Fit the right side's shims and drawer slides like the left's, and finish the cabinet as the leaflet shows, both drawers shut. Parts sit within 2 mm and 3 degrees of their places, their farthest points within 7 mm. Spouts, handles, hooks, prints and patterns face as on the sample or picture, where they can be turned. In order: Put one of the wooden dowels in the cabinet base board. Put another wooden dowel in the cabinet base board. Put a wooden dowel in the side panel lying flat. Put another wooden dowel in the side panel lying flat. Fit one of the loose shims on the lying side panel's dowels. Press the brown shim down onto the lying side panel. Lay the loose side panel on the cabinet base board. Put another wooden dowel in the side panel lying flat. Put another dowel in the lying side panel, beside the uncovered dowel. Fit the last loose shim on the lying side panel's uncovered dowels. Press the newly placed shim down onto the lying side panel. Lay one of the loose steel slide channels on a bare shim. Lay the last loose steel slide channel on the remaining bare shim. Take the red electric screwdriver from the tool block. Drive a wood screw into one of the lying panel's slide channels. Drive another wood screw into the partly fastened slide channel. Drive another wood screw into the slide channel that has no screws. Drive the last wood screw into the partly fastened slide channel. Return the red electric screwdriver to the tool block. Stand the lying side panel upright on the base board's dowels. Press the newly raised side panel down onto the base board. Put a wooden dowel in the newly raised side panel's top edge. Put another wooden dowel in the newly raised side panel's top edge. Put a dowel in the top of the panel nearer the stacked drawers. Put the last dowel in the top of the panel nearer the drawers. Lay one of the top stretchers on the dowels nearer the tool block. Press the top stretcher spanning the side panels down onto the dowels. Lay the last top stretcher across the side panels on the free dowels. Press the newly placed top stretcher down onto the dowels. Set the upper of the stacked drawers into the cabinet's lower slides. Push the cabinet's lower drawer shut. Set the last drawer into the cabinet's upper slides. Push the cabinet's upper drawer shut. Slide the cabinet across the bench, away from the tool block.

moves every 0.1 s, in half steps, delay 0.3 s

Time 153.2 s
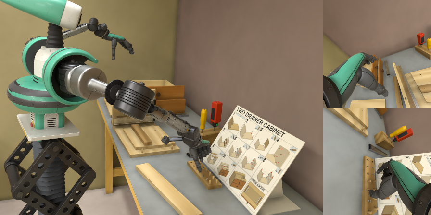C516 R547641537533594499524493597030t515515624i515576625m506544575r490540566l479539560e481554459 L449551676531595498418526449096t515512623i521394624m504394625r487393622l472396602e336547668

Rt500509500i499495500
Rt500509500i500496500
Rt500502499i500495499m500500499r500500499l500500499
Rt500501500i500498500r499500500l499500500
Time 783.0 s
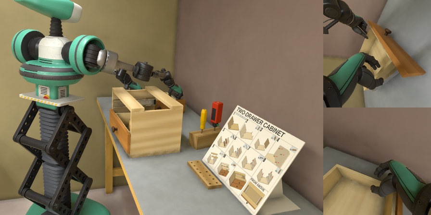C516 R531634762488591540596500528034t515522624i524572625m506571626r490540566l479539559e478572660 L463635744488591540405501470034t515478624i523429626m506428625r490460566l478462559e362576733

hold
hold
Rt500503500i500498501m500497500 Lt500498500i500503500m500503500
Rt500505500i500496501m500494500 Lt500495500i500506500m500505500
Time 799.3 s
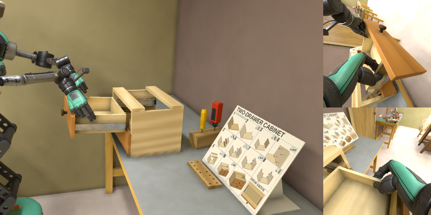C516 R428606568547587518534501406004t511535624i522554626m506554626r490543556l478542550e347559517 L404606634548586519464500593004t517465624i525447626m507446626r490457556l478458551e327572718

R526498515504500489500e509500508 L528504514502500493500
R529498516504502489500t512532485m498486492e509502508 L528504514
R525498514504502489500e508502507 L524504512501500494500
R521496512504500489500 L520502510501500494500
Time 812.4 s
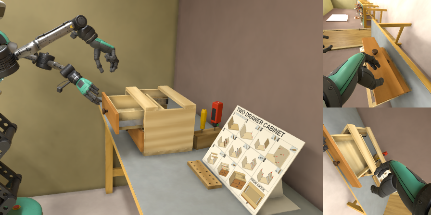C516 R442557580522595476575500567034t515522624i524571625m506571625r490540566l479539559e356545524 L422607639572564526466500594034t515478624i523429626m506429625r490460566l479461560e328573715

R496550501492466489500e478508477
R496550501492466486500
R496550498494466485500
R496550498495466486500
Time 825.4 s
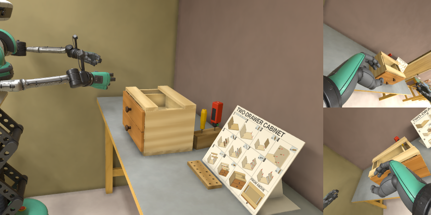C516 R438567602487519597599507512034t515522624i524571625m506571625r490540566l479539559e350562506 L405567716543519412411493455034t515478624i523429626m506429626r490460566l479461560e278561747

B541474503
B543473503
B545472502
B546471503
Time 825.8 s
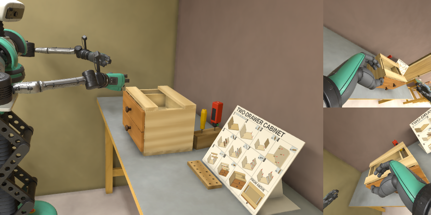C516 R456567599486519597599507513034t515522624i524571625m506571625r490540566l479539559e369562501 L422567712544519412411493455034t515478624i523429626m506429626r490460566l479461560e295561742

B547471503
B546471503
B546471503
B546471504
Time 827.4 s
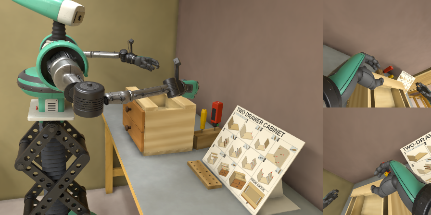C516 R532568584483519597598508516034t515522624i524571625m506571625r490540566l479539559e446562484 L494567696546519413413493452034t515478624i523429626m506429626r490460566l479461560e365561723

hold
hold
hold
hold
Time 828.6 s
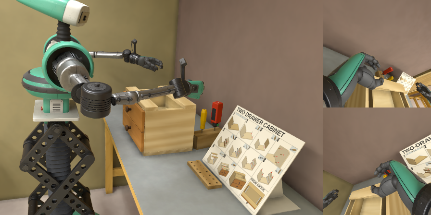C516 R534568583483519597598507516034t515522624i524571625m506571625r490540566l479539559e450562484 L497567696546519413413493452034t515478624i523429626m506429626r490460566l479461560e368561722

Lt536478495i502474499m500484504r500502510l500501503
Lt550458480i503450488m500452499r497482543l498496524
Lt540443463i502444476m498438488r493433551l489465543
Lt506440456i501458474m498441474r493400520l485427528
Lt492461469i500480484r495421491l484426502
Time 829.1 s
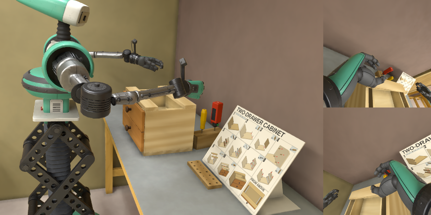C516 R534568583483519597598507516034t515522624i524571625m506571625r490540566l479539559e450562484 L497567696546519413413493452037t541465623i525410626m507417629r490462574l478462563e368561722

Lt489482486m499490491r499464482l489457486
Lt493494497i499505504m500503502r500488489
Lt498499500i498525513m500518511r501501501l499497496
Lt502503502i497546511m500540513r502525511l502510505
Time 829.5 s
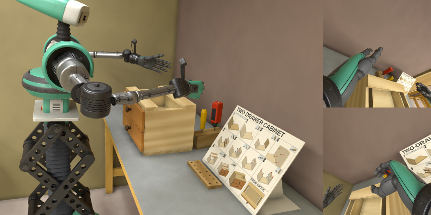C516 R534568583483519597598507516034t515522624i524571625m506571625r490540566l479539559e450562484 L497567696546519413413493452032t563401577i527359599m505350606r482365607l462387595e368561722

Lt506506503i498547501m500550506r503548510l505531509
Lt504504503i499533492m500543494r503551498l506541503
Lt501503503r502532494l504533496
Lt499500501
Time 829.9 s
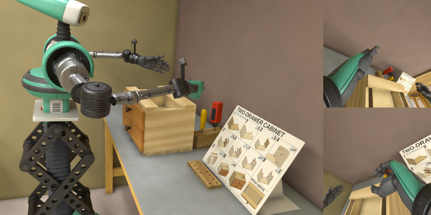C516 R534568583483519597598507516034t515522624i524571625m506571625r490540566l479539559e450562484 L497567696546519413413493452000t563402577i524405611m505392620r485388614l464396597e368561722

Lt500501501m500503498r500505498
Lt502501500m500501499l501503497
Rt509505501i501508501m500503501 Lt501501500
Rt535521496i502528499m500516504r500498510l500500502
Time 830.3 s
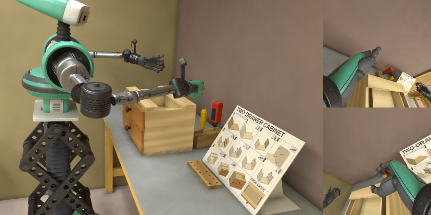C516 R534568583483519597598507516034t515522624i524571625m506571625r490540566l479539559e450562484 L497567696546519413413493452000t563403580i523419605m505415612r487420607l468429593e368561722

Rt550540481i503552487m500550498r497519544l498504524
Rt541556464i502557474m499566485r492568551l490532544
Rt508560456i500537478m498557475r493600519l485570531
Rt487544466m498527483r495578490l484573503
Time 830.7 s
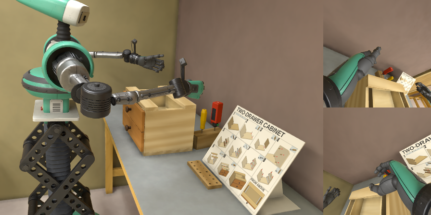C516 R534568583483519597598507516041t550542620i526602624m506594630r490539584l477538567e450562484 L497567696546519413413493452000t564404580i523419605m505416611r486422606l469431591e368561722

Rt491519485i500507493m499512489r500536482l489545485
Rt495506496i500498501m500503497r500512489
Rt501499501i499478511m500487508r501498501l499505495
Rt502497503i497455511m500459515r502474512l501490506
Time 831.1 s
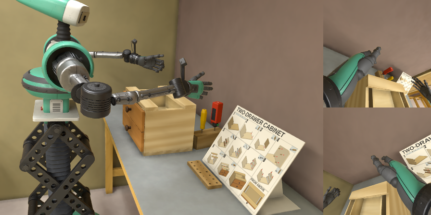C516 R534568583483519597598507516028t560600576i526639602m504648608r482636606l463611596e450562484 L497567696546519413413493452000t564404580i523419605m505416611r486422606l469431591e368561722

Rt505495503i497452501m500448508r504451510l505468509
Rt503497502i498466493m500454495r503450499l505461504
Rr502468494l504468496
Rt501498501m500490495l502483495
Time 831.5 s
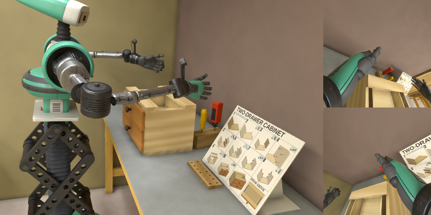C516 R534568583483519597598507516000t561600577i524604613m504620619r484623612l462611594e450562484 L497567696546519413413493452000t564404580i523419605m505416611r486422606l469431591e368561722

Rt501498501m500497498r500495497
R500500500l501496497 L500502500
R502520503500502500500 L503520498500498500500
R506546511502504499500 L509544496499496498500
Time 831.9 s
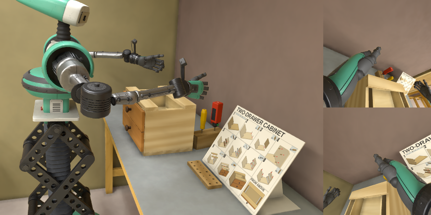C516 R534568583483519597598507516000t564597579i523581605m504585611r487580608l468572593e450562484 L497567696546519413413493452000t564404580i523419605m505416611r486422606l469431591e368561722

R510574517503506498500 L514572492500496497500
R513592520502508496500 L518592491500494497500
R516604521502510496500 L521604492499492496500
R514608522502510496500 L522608489499492496500
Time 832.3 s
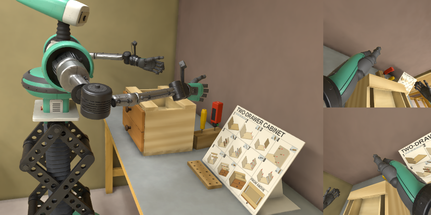C516 R535574585485518597599507514000t564596579i523581605m504585611r487579606l469569591e450567485 L498573695548518414413493450000t564404580i523419605m505416611r486422606l469431591e369565721

R514610522502510496500 L522610489499492496500
R514610522502510496500e487586550 L522608489500490497500
R514610522502512496500e485586556 L521610492500490497500
R514606522502510496500e481584564 L521608492502492496500
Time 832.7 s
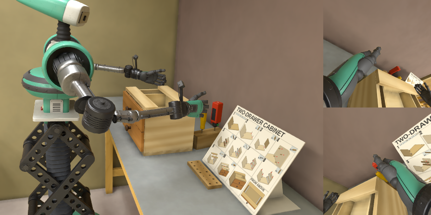C516 R538595589491517598600504509000t564596579i523581605m504585611r487579606l469569591e450583492 L502595693552517417416496446000t564404580i523419605m505416611r486422606l469431591e373581716

R512592519503510498500e479572563 L523608490499492496500
R509572516502508499500 L523602490499492496500
R504544509 L518590491500492497500
R501520504 L512572493502494499500
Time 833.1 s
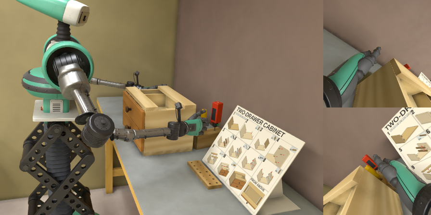C516 R542617594498515599600500502000t564596579i523581605m504585611r487579606l469569591e446600505 L507618692558515420419498441000t564404580i523419605m505416611r486422606l469431591e378599704

L508542497502496499500
L503516498
L500502500500498500500
L500498500
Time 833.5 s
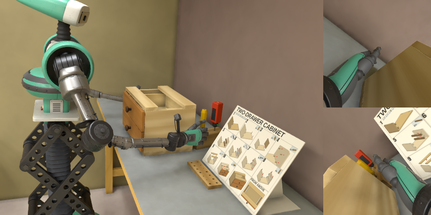C516 R543625596501515599600500499000t564596579i523581605m504585611r487579606l469569591e445604510 L511635690561514422422499438000t564404580i523419605m505416611r486422606l469431591e384608692

hold
hold
hold
R502498499 L501498502
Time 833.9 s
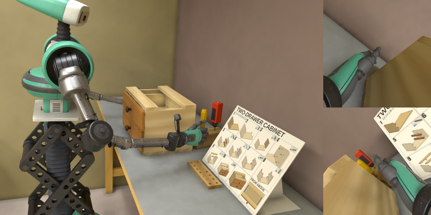C516 R543625596501515599600500499000t564596579i523581605m504585611r487579606l469569591e445604509 L511636690562514423422500437000t564404580i523419605m505416611r486422606l469431591e384609692

hold
L501500502
hold
R500500500
R499500506 L501498494
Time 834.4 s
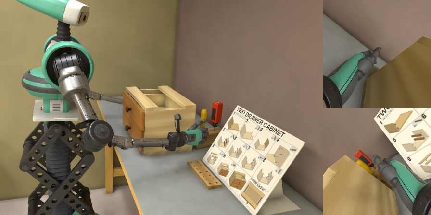C516 R543625596501515599600500499000t564596579i523581605m504585611r487579606l469569591e445604509 L511636690562514423422500437000t564404580i523419605m505416611r486422606l469431591e384608692

R495500516502500499500 L504498485
R490500527 L506500475
R488500531 L507500470
R489498528 L508500471
R491498524 L506500475
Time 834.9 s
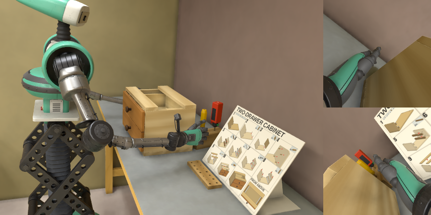C516 R543625598501514599600499499000t564596579i523581605m504585611r487579606l469569591e445605511 L512636688562514423422500437000t564404580i523419605m505416611r486422606l469431591e384609691

R493498518 L506498481
R496500511
R498500504
hold
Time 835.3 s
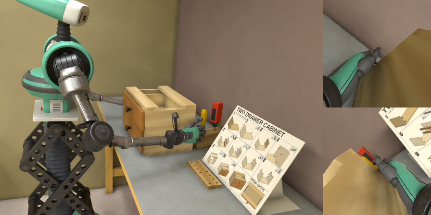C516 R540625604501514599600499499000t564596579i523581605m504585611r487579606l469569591e445605512 L514636682562514423422499437000t564404580i523419605m505416611r486422606l469431591e384610690

hold
Ll499501501
hold
L499500498
Rl499499501
L500502497
hold
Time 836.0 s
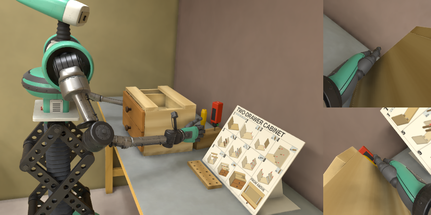C516 R540625604501514599600499499000t564596579i523581605m504585611r487579606l468568591e445606512 L513636682562514423422500437000t564404580i523419605m505416611r486422606l468432591e384610690

L500500497
hold
R494500499 L495500496
R488500497 L488500494
R485500496l501500500 L484500492l501500500
R485498496 L484498492
R489498498
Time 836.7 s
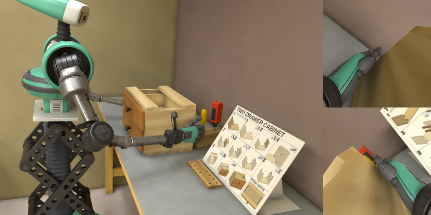C516 R539625604501514599600499499000t564596579i523581605m504585611r487579606l468568592e444606512 L513636682562514423422500437000t564404580i523419605m505416611r486422606l468431591e383610690

R493498498
Rr501497500l500500499 L495500496r501504499l500501500
Rr501496499 Lr501504498
hold
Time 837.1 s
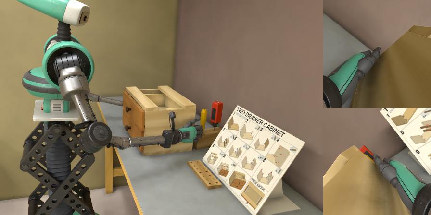C516 R538625604500514599600499500000t564596579i523581605m504585611r486581606l469569591e443606510 L511636681562514423422500437000t564404580i523419605m505416611r486419607l469431591e381610690

R493498498i501499499r500495499 L492500496r500505498l499501500
R488498497r500494499 L488498494i499501500
R486498495 L487498492r500506498
R489498496r500493498l500500501 Li499502500
R490498497500502500500i500497500r500492498 Lr501508498
Rr500491498 Li500503500r501509497
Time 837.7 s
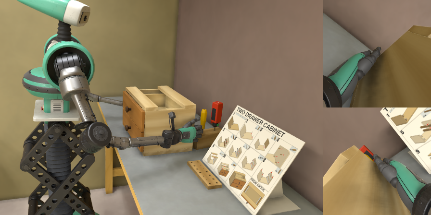C516 R537625603500514599600499500000t564596579i524582605m504585611r487582607l469569591e442606510 L511636681562514423422500437000t564404580i523418605m505416611r487418606l468431591e381610690

Ri499497499
R490498497i499497499r501490497 L491500494r500510497
R488498497 L488500494i500503500
R485498496r501490497 L485500494r500510497
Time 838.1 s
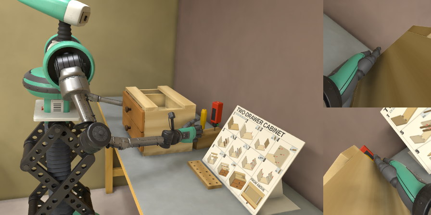C516 R537625603501514599600499499000t564596579i523581605m504585611r487581607l469569591e442606510 L511636681562514423422500438000t564404580i523419605m505416611r487419606l468432591e381610690

Ri500497499r500490496l499500500 Lr501511496
R486498495r500489496 L487500492i500503499
Ll500499500
R490498497 Lr500511496
hold
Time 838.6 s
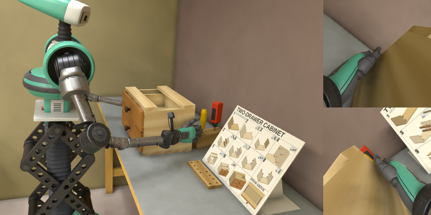C516 R537625603501514599600499499000t564596579i523580605m504585611r487580606l468569591e442606510 L510636681562514423422500438000t564404580i523420605m505416611r487420606l468432591e380611689

R490498497i500499500 L489498496
R486498495 L486498495
R484498495l501500500 L482498493
R480498493 L478500491i500501500
R476498491i500500501 L474500489r501510496l500500501
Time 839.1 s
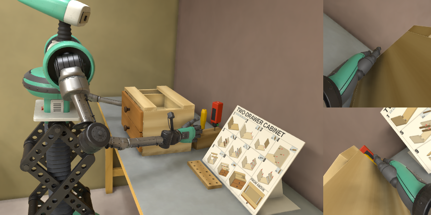C516 R536625603501514599600499500000t564596579i523579605m504585611r487578606l468569591e441606510 L510636681562514423422500438000t564404580i523421605m505416611r487421606l468431591e380611689

R473498490 L472498489
R473498490 L472498489i501500500
R473498490i500501500r501491497 L473498490
R473498490 L474498489r500510496
